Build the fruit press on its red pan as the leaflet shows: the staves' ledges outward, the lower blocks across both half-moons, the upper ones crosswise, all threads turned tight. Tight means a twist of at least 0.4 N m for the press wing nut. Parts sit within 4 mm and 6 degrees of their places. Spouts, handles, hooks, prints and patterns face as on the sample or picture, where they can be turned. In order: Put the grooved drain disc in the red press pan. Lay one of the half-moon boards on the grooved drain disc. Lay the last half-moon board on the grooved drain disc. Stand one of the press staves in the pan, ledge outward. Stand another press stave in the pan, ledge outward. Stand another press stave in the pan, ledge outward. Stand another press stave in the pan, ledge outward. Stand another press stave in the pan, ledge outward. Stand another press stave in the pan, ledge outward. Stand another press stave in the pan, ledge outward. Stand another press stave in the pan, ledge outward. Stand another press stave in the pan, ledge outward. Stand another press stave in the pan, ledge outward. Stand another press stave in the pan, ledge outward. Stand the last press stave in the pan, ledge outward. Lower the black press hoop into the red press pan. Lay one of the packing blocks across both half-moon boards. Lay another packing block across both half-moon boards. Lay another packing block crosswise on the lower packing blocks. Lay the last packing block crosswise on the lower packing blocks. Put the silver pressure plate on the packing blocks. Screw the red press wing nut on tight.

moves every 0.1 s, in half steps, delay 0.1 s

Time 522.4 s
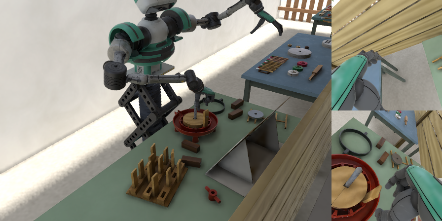C531 R539684559501600502572498569028t515517624i515577625m506544574r490540566l479539560e442623527 L643625661500600500405500532096t515532611i521375611m504375613r488374608l470378588e575620728

R424514421500490502500e434494507
R424516421500492502500e442490509
R426514421500492502500
R426514421500492500500
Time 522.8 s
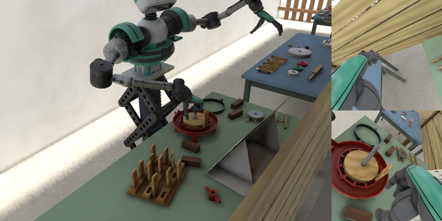C531 R524687543501600502567498574028t515517624i515577625m506544574r490540566l479539560e429621529 L642625661500600500405500531096t515532611i521375611m504375613r488374608l470378588e575620728

R426516419500492500500
R426516419500492502500
R426514421500490502500
R426516421500490502500
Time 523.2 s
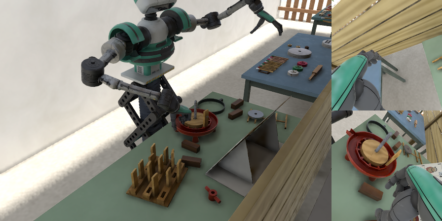C531 R508690526500600503563498578028t515517624i515577625m506544574r490540566l479539560e421620531 L642625661500600500405500531096t515532611i521375611m504375613r488374608l470378588e575620728

R426516421500492500500
R426516421500492500500
R426516421500492502500
R427516423498492502500
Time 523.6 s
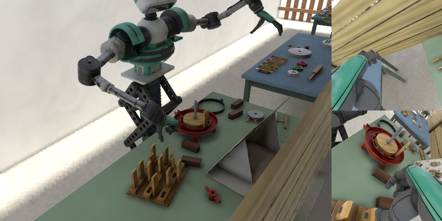C531 R492694510500600503558497581028t515517624i515577625m506544574r490540566l479539560e418620532 L642625661500600500405500531096t515532611i521375611m504375613r488374608l470378588e575620728

R436518431498492502500
R447518443500492502500
R462518459500494502500
R476514474e513500494
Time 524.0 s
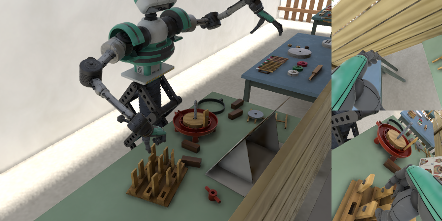C531 R482697498500600503554498584028t515517624i515577625m506544574r490540566l479539560e420621532 L642625661500600500405500531096t515532611i521375611m504375613r488374608l470378588e575620728

R488508488
hold
hold
hold
R500508500
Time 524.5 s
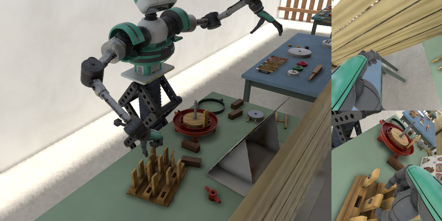C531 R479698496499600502554498584028t515517624i515577625m506544574r490540566l479539560e421621531 L642625661500600500405500531096t515532611i521375611m504375613r488374608l470378588e575621728

R502518498498498500500
R502526500
R502528500
R500524500
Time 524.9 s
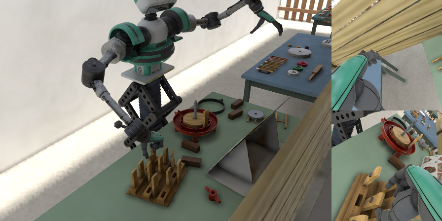C531 R480702496499600502553499585028t515517624i515577625m506544574r490540566l479539560e423622531 L642625661500600500405500531096t515532611i521375611m504375613r488374608l470378588e575621728

R500520500
hold
R500504500
hold
